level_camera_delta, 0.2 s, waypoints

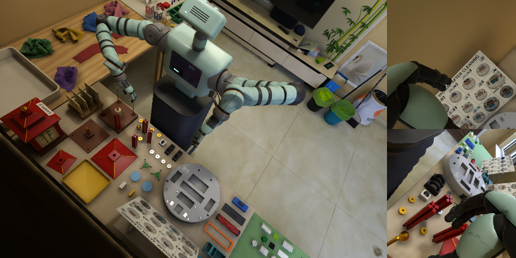R -126 1058 779, 0 100 0, 74 0 -67, 48, tips 13 9 104, 20 69 106, 5 70 105. L 205 765 420, -1 100 0, 60 1 80, 81, tips 13 10 103, 18 -89 104, 3 -90 105. Base. Camera 1320, 19 85 50, 98 -22 0

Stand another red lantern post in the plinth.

R499500501499500500501t500500500i500500500m499500500 L500500500501501499500 B498598500
